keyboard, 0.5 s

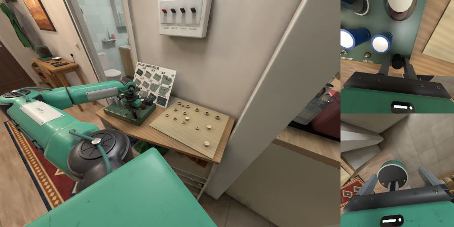R 508 316 74, 0 100 0, 62 0 -79, 110. L -230 492 572, 0 100 0, 90 0 -44, 35. Base. Head 52 40. Camera 566, 0 64 77, 100 0 0

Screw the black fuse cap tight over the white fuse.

L> s1 q57
